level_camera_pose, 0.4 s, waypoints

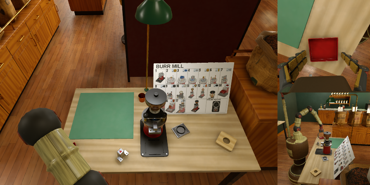R -447 1065 469, 6 100 2, 44 -1 -90, 123. Base. Camera 1084, -1 75 67, 100 1 0
R388766367506600502544499410123 B500500500

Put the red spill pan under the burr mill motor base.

R388766367506600502544499410091
